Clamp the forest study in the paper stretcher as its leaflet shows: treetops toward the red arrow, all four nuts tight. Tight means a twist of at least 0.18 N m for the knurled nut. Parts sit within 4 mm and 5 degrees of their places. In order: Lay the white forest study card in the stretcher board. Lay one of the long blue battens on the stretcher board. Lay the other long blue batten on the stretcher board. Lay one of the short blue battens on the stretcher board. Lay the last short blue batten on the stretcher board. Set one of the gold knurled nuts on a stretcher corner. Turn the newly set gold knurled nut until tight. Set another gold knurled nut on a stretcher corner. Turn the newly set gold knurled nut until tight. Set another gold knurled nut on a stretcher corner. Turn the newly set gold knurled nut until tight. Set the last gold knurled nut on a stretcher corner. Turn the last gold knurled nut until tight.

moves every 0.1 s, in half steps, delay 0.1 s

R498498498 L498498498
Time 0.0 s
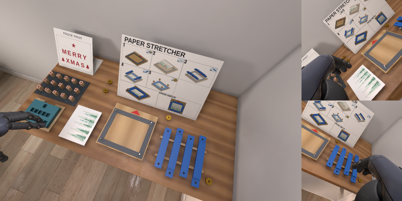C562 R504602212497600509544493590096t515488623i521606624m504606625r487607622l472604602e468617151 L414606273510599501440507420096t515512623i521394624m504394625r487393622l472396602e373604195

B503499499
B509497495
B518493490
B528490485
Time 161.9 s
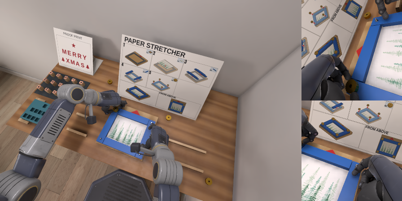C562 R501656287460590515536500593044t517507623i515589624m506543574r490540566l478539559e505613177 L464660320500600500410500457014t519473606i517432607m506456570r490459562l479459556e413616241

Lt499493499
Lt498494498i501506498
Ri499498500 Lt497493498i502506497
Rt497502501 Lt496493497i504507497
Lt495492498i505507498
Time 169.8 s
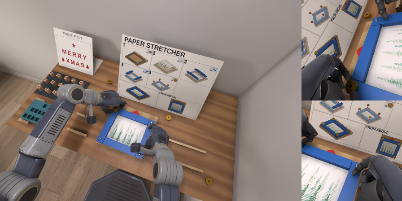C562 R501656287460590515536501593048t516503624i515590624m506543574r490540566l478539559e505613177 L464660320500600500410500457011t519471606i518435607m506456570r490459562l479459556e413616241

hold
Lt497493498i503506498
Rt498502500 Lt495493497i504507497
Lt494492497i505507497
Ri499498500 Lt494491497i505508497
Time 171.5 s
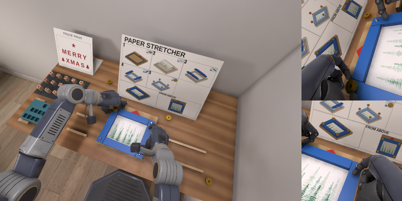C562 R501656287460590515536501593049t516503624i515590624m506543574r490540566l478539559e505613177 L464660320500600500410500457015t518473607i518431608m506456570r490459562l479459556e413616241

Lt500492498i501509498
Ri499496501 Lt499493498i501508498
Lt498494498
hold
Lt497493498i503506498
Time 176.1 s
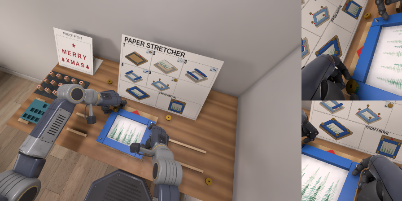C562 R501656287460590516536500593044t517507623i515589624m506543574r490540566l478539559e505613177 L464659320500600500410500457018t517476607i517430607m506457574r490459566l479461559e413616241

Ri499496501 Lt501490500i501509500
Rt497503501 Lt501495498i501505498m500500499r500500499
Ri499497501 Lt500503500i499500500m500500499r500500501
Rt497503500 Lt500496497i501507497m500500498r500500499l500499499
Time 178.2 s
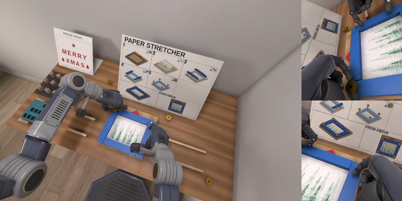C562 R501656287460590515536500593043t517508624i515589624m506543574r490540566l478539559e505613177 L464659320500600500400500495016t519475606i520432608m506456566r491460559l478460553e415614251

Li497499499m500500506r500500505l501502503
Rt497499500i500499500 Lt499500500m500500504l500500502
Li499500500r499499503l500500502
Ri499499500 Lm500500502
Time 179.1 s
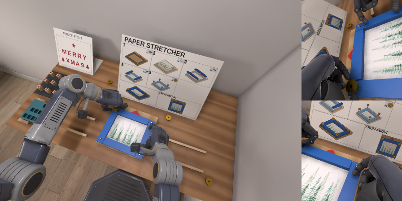C562 R501656287460590515536501593044t517508624i515589624m506543574r490540566l478539559e505613177 L464659320500600499401500486019t517477607i517429608m506457574r490460566l479462559e414615248

Rt497498499 L500500500502472500500
L500500500500472500500
Rt496498500 L498500500500474500500
hold
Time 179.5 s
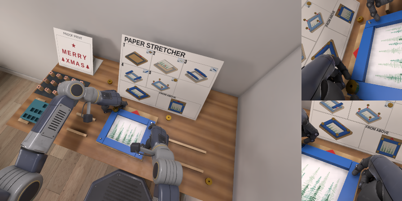C562 R501656287460590515536500593044t517507623i515589624m506543574r490540566l478539559e505613177 L464659320500600500406500466019t517477607i517429608m506457574r490460566l479461559e413616243

Rt496498500 L500500498500496500500
Rt497497500i499499501 Lt500499500i500501500
Lt500491500i501509500
Rt496498500 Lt500494499i500502499
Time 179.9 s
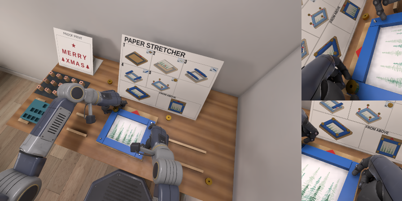C562 R501656288460590515536500593044t517507623i515589624m506543574r490540566l478539559e505613177 L464659320500600500408500460019t517477607i517430608m506457574r490460566l479461559e413616242

Ri499500500 Lt500491497i501508497m500500497r500500498l500499498
Rt495497500 Lt500501499i500503499m500500499r500499500l500499500
Lt501494497i502510497m500500498r500500498l501499499
Rt496497500i499500500 Lt502487494i503516493m500500497r500500497l501499498
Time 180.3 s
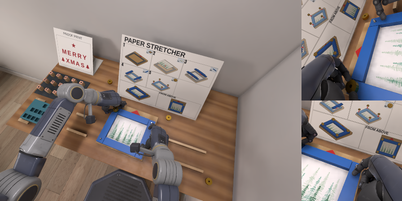C562 R501656287460590516536500593044t516507623i515589624m506543574r490540566l478539559e505613177 L464659320500600500408500460011t517472606i518435607m506457573r490460565l478461558e413616241

Lt502483493i504517491r500500497
Ri499501500 Lt502481492i504519490m500500497r500500497l500500498
L500500496500510500500t501480491i501520489m500500497r500500497l500500498
L500500496500524500500m500500497l500500498
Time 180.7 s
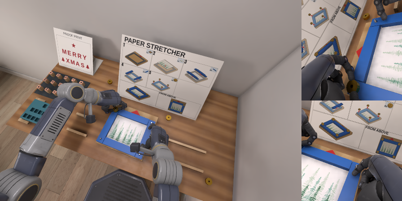C562 R501656288460590515536500593044t516507623i515589624m506543574r490540566l478539559e505613177 L464659320500600500408500461010t517471606i521436608m506457569r490460562l479460556e413616242

Rt496496500 L498502502502530500500t504480490m500500497r500500497l500499498
L500502502500532500500
L500502502500534500500m500500497r500499497l500499498
L500502500500534500500
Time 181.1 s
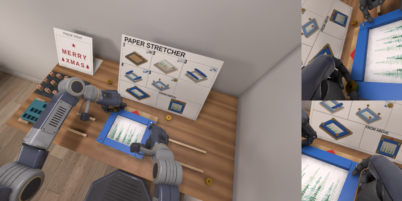C562 R501656287460590515536500593044t516507623i515589624m506543574r490540566l478539559e505613177 L464659320500600500402500482010t519472607i517436608m506457566r490460559l478459554e414615246

Ri500501500 L500502498500534500500
Rt496496500 L500502498500536500500t499481491i504519488m500499499r500499499l500500499
L500502496500526500500t498490496i502510495
Rt496495500i499502500 L500502496498512500500t499500500i500501500m500500501r500500501l500500501
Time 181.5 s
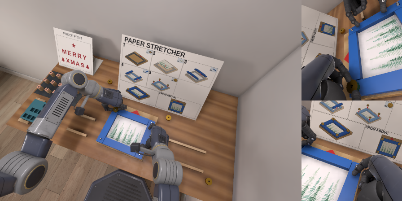C562 R501656288460590515536500593044t517507624i515589624m506543574r490540566l478539559e505613177 L465659321500600501400500506011t523471607i518436608m506456564r490458557l478459552e415613253

L498502496498500500500t499502500i500499500m500501501r500501501l500500501
L498502498500490500500t499503500i500497500
L498500500502484500500t499505501i500496500
L500500500500482500500t498505500i499494499m500500503r500500502l500500501
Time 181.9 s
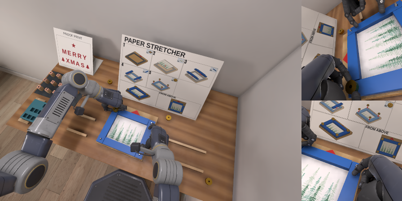C562 R501656287460590515536501593044t517507624i515589624m506543574r490540566l478539559e505613177 L464659320499600500400499503014t521474607i517434609m506457564r490459558l478459553e415613253

Rt496495500 L500500500500486500500t497502499m500500506r500501504l500500503
Ri499502500 Lt497500499i500498499m500500506l501502505
Lm500500506r500502503l501501503
Lt498500500i500501500r500500502l500500502
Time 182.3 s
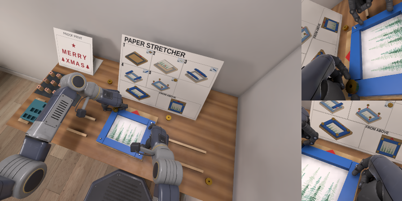C562 R501656287460590515536501593045t516506624i515589624m506543574r490540566l478539559e505613177 L464659320499600500400499495019t518477606i517429608m506457570r490460561l478460556e415614251

Rt496495499 Lt499500500m500500503r500500502l500500502
Ri499503500 Lr500500502
Lr500500502
Rt495496500
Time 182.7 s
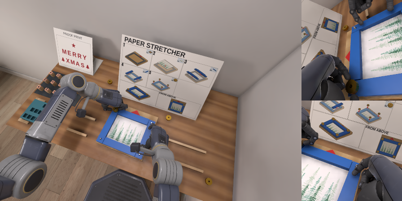C562 R501656287460590515536500593047t516505623i515589624m506543574r490540566l478539559e505613177 L464659320499600500400499495019t517477606i517430608m506457574r490461564l478460559e415614251

Lr500499501l501501501
Rt495496500 L500500498r500499501
Rt496495499
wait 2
Rt495496500 L500500500500484500500
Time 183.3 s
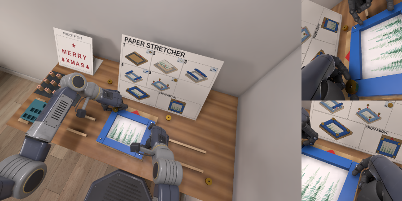C562 R501656287460590515536500593048t516503623i515589624m506543574r490540566l478539559e505613177 L464659320499600500400499495019t517477606i517430608m506457574r491460566l479461560e415614251

Rt495497500 L500500500500468498500
L500498498500464498500
Rt496497500 L500498498500466500500
Ri500503500 L500498500500478500500
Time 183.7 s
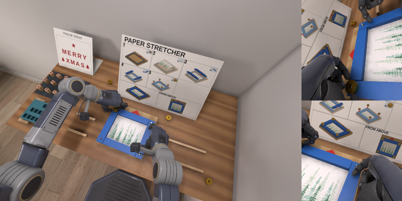C562 R501656287460590515536501593048t516503624i515589624m506543574r490540566l478539559e505613177 L464659320500600500403500477019t517477606i517430608m506457574r490460566l479461560e414615246

Rt497497500
hold
Rt497497499 Lt500496500i500504500
Ri499503500 Lt500488500i501511500
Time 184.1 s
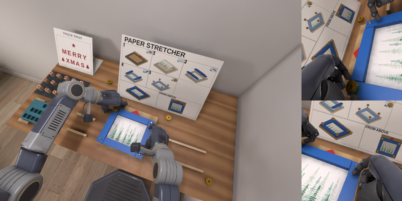C562 R501656287460590515536501593048t516503624i515589624m506543574r490540566l478539559e505613177 L464659320500600500405500468019t517477606i517430608m506457574r490460566l479461560e413616244

Lt500495499i501504499m500500499l500500499
Rt497498500 Lt500503500i500502500m500499500l499500500
Lt500498498i501506497m500500499l500500499
Lt501489495i502513494m500500497r500500497l500500498
Rt497498500 Lt502481492i504518490
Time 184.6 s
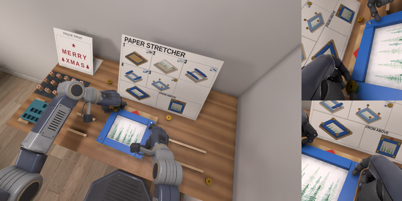C562 R501656287460590515536500593048t516503624i515589624m506543574r490540566l478539559e505613177 L464659320500600500405500468013t517474606i518436608m506456573r490460566l478461559e413616244

Lm500500497l501499497
Rt498499500 L500500498500502500500t502480491i504520489m500500497r500500497
Rt497499500 L500500498500512500500m500500497l501499498
L500500498500522500500m500500497r499500497l500500498
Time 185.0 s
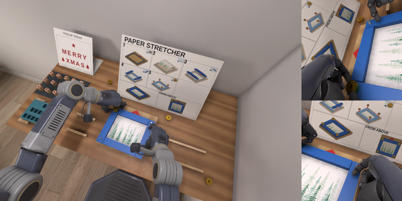C562 R501656287460590515536500593048t516503624i515589624m506543574r490540566l478539559e505613177 L464659320500600500405500468010t517472606i518436608m507457570r491460562l479460556e413615244

L500502498500526500500m500500497r499500497l500500498
Ri498503500 L502502498500528500500
L502502496500530500500m500500497r500499497l500499498
L500502496500530500500
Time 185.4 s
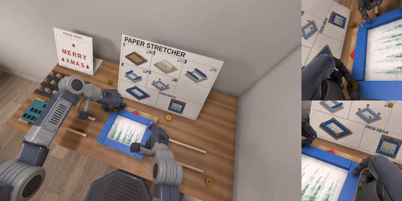C562 R501656287460590515536500593048t516503624i515589624m506543574r490540566l478539559e505613177 L464659321500600500401500485010t520472607i518437608m507457566r490460559l479460554e414615248

Ri499503499 L500502496500530500500
Rt497500500 L500502496500528500500t498485493i503516491m500499499l500500499
Lt499495498i501506498m500499500l501500500
L501502494t499501500i500499500m500500501r500500501l500500501
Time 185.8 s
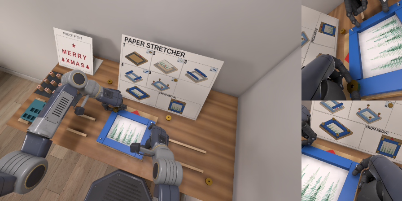C562 R501656287460590515536501593048t516503624i515589624m506543574r490540566l478539559e505613177 L465659321500600500400500506010t522472607i518437608m507456564r490459557l478459552e415613254

L501502494500496500500t499502500i500498500l500500501
L500502496500488500500t499504501i499497500
L498500500500482500500t500505501i500496499
Rt497500500 L498500500500484500500t498505500i500494499m500501504r500500502l500500502
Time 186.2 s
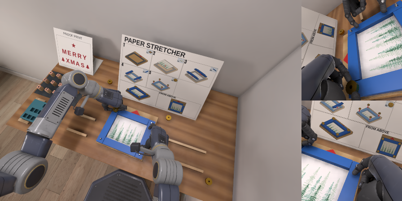C562 R501656287460590514536501593048t516504624i515590623m506543574r490540566l478539559e505613177 L465659320500600500400500503014t521474607i517434609m507456564r490459558l478459553e415614253

Ri499502501 L500500500500490500500t497501499m500500506l500500503
Li500498500m500500506r500501506l501502505
Ri499501501 Lt498499499m500499506
Lr500500504l501501503
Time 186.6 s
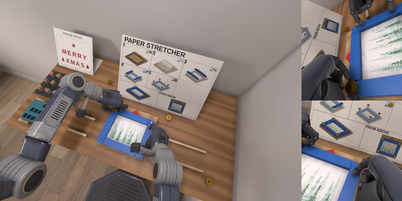C562 R501656287460590515536501593048t516504624i515590624m506543574r490540566l478539559e505613177 L465659320500600500400500495020t518477607i517429608m507457570r490460561l478460556e415614251

Lr500500502l500500502
Lr500500502
Ri499502499 L500500500500498500500
L500500500500488500500
